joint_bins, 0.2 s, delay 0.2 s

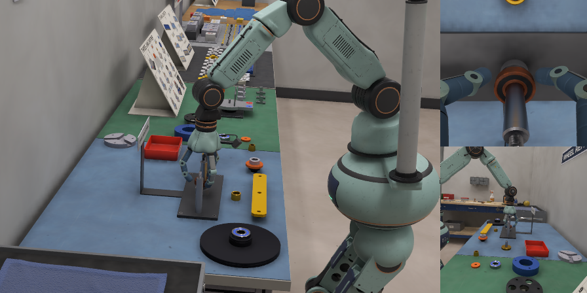R joints -21 35 99 -3 40 -37, 475 188 917, 1 1 -100, 49 87 1, 55, tips 0 -36 146, 31 18 147, -31 18 146. Torso joints 301. Base. Camera 353 1841 1648, 4 -93 -36, -100 -7 6

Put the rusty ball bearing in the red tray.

128 128 128 128 128 128 50 128 133 126 119 123 125 137 122 126 128 128 128 128
